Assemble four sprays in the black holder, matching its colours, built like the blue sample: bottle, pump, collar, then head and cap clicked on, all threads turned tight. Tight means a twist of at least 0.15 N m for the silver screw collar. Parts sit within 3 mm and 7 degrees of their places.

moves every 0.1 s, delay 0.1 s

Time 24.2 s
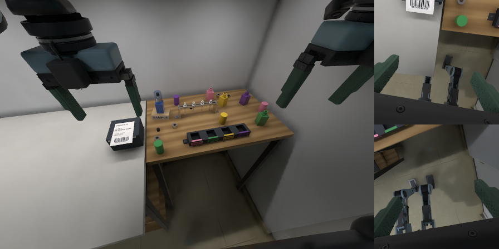C544 R565535307500600499599500510110e620483253 L460542307500600500599500511110e394503271 E494545

hold
B500500503
B501499512
B502498525
B502498537
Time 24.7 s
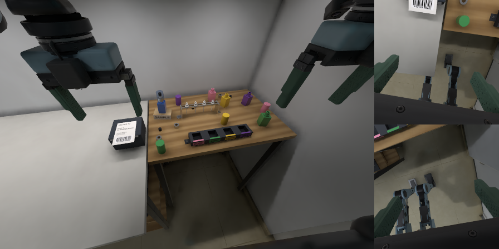C544 R565535307500600500599500510110e620483253 L460542307500600500599500511110e394503271 E494545

B503497548
B503497557
B504496565
B504496571
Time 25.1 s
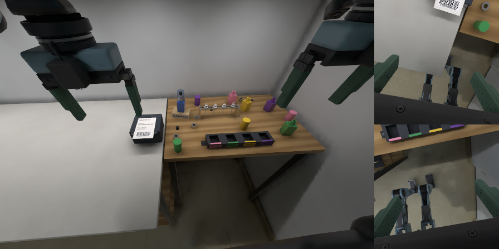C544 R565535307500600499599500510110e620483253 L460542307500600500599500511110e394503271 E494545

B505496575
B505496576
B505495576
B504495575
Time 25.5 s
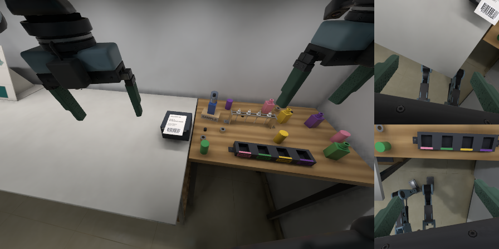C545 R565535307500600499599500510110e620483253 L460542307500600500599500511110e394503271 E494545

B504496570
B504497564
B503497556
B503497547
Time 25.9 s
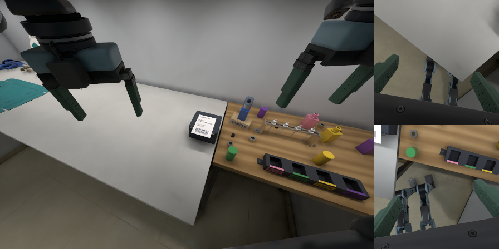C545 R565535307500600499599500510110e620483253 L460542306500600500599500511110e394503270 E494545

B502498535
B501499524
B501499512
hold
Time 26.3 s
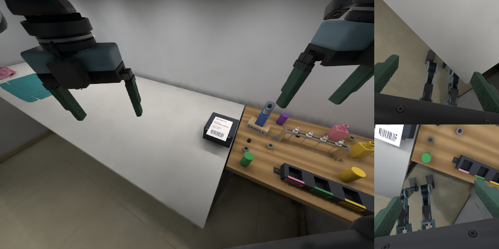C544 R565535307500600499599500510110e620483253 L460542307500600500599500511110e394503271 E494545

hold
hold
hold
hold
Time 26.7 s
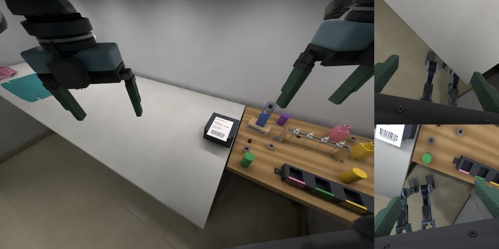C544 R565535307500600499599500510110e620483253 L460542307500600500599500511110e394503271 E494545

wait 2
E489498
E463492
E429485
E397479
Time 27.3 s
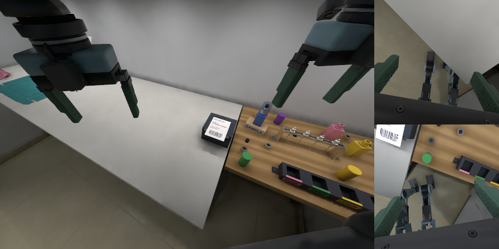C544 R559536312500600499598500518110e618483262 L454542303500600500598500519110e391503262 E489544

E375474
E367473
E376475
E400480
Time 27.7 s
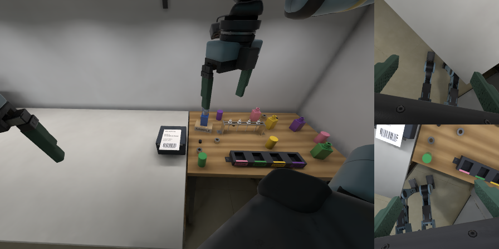C537 R512538328500600499576500565110e588485315 L426544268500600500575500566110e392505201 E459538

E436487
hold
hold
hold
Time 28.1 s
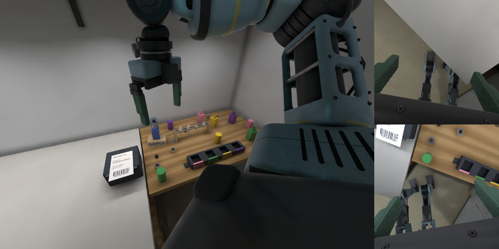C534 R484539327500600499555500584110e561486335 L418545245500600500554500584110e404506171 E443535

hold
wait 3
R500500501
R501499503500501500500
R502497507501503501500
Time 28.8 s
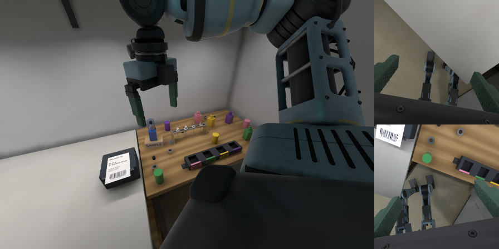C534 R484539327500600499555500584110e560486336 L418545244500600500554500584110e405506170 E443534

R504496511501505502500
R506495515501507502500e511501498
R507493519502508503500e513500497
R509492522502510503500e515501497
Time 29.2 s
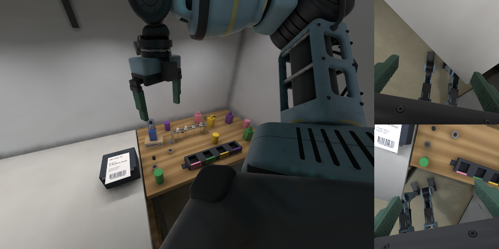C534 R486537332498600501561501579110e565487335 L418545244500600500554500584110e405506170 E443534

R512491526502512504500e518503498
R515491530502513504500e520505498
R518491532502514505500e521506497
R521492534502515505500e523508497
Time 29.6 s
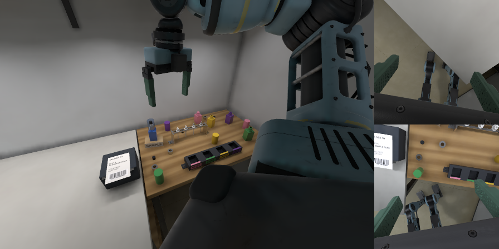C534 R491533344492600505575503567110e573489334 L418545244500600500554500584110e405506170 E443534

R524492536502517505500e524510498
R527493537501518505500e524512498
R530496537500518505500e524514498
R533499538500518505500e524516498
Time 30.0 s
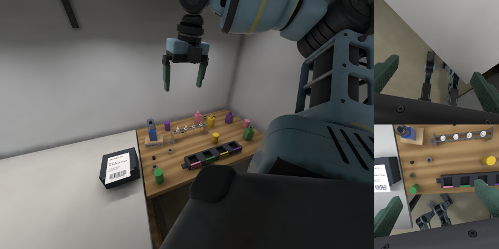C534 R503530360486599509589509545110e584495334 L418545244500600500554500584110e405506170 E443534

R535502538500519506500e524518499
R536505536498520506500e523520500
R537509535497520505500e521523501
R536514534497519504500e518524502
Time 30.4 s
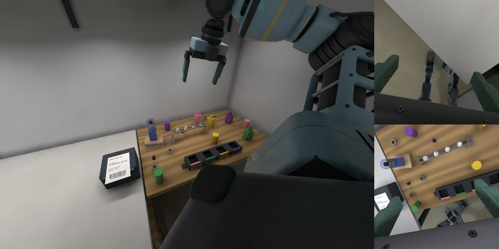C534 R518531375480597512597518518110e594504334 L418545244500600500554500584110e405506170 E443534

R535519532496519504500e516525502
R533523529495518504500e514526503
R530526526494517503500e510527505
R527528525494516502500e507528506
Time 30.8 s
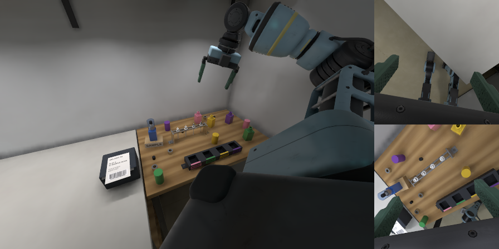C534 R533540389477597511596524490110e600516335 L418545244500600500554500584110e405506170 E443534

R523531523494515501500e504527507
R518532520494514501500e501525508
R514533517494513500500e499524508
R510532515494512499500e495523510
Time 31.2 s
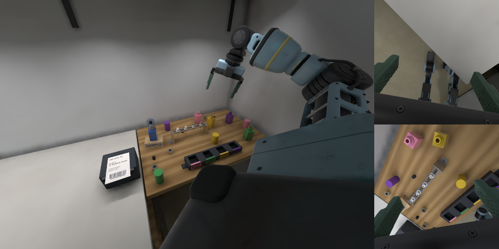C534 R542553398476597507591524466110e601527338 L418545244500600500554500584110e405506170 E443534

R506530514494511498500e493523510
R503529513494510497500e490520511
R500527512495509497500e489518511
R498525510496508497500e489515510
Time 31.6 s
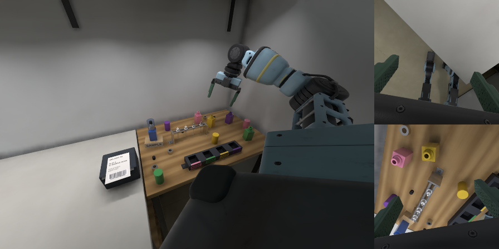C534 R544567404480598501585518450110e597536343 L418545244500600500554500584110e405506170 E443534

R497520509497507496500e489511509
R496518509498506495500e488508509
R495515509498506495500e487507509
R495513508498505495500
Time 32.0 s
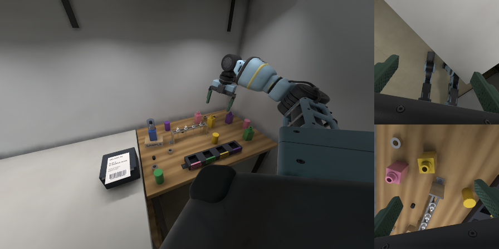C534 R543575408486599499580511441110e592540347 L418545244500600500554500584110e405506170 E443534

R495509507499505496500
R495507507500505496500
R496505506501504496500
R496503506501503496500e490500505
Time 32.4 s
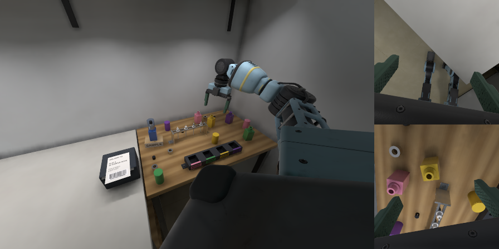C534 R541579411492600498576505435110e587541350 L418545244500600500554500584110e405506170 E443534

R497502506501503496500e490499505
R497501505500503496500e492497504 Le501499500
R499501504500502497500
R499498503501502498500
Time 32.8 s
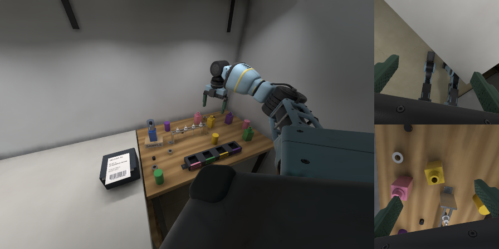C534 R540581413498600499573501432110e583541351 L418546244500600500553500584110e405506170 E443534

R499499502501501498500
R499500501
hold
hold
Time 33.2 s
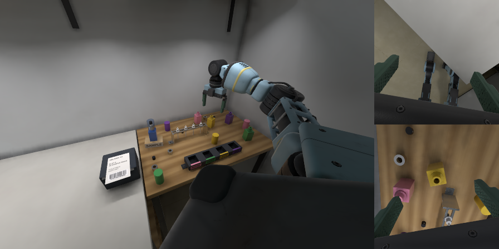C534 R539580414500600500573500431110e582541352 L418546244500600500554500584110e405506170 E443534

R500504500500501500460
R500509500500501500460
R501515500500500500460
R501519501500500500462
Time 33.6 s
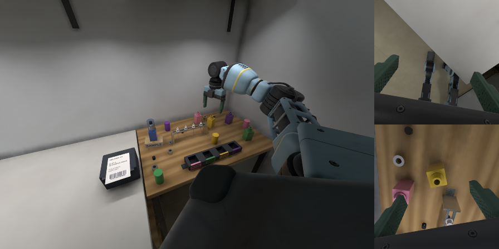C534 R539584414500600500572500431082e583541352 L418546244500600500554500584110e405506170 E443534

R500516500
R499511500
R500505500
hold
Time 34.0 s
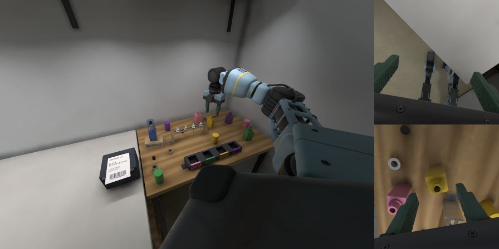C534 R539589414500600500572500431058e583542351 L418546244500600500554500584110e405506170 E443534

hold
hold
R500504500
R501509500
R501515500500501500500
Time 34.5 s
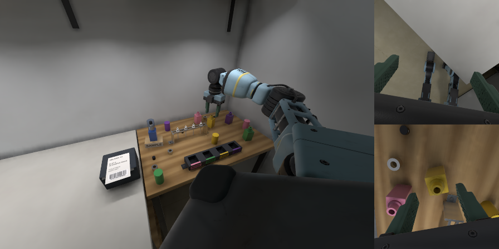C534 R539591414500600500572500431058e584542351 L418546244500600500554500584110e405506170 E443534

R501518500
R500520500
R500519500
R500516500
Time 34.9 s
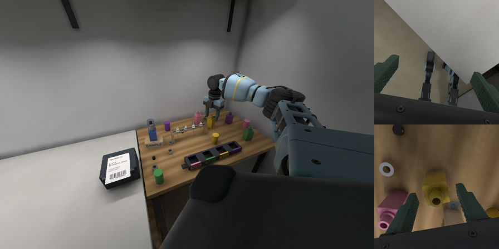C534 R540599414500600500571500430058e584543351 L418546244500600500554500584110e405506170 E443534

R500512500
R500507500
R500503500
R500501500
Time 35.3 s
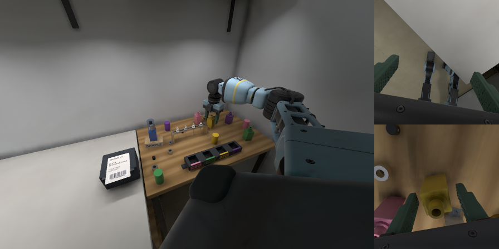C534 R540602414500600500571500430058e584544351 L418546244500600500554500584110e405506170 E443534

hold
R500500500500500500460
R500500500500500500460
R500500500500500500460
